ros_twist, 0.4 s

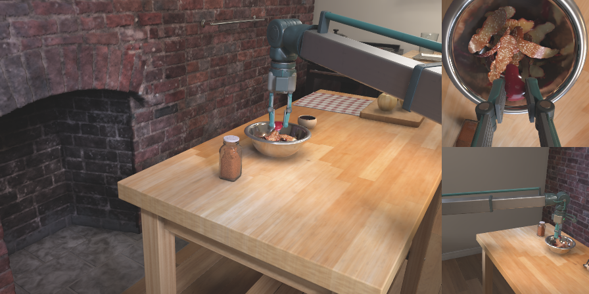R 1056 -100 1010, 0 0 -100, -67 -74 0, 23. Base. Camera 291 618 1340, 76 -53 -37, -56 -83 2

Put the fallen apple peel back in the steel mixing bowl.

twist: {linear: {x: 0.000, y: 0.000, z: -0.028}, angular: {x: 0.00, y: 0.00, z: 0.00}}
gripper: {position: 0.021}
cmd_vel: {linear: {x: 0.000, y: 0.000}, angular: {z: 0.000}}
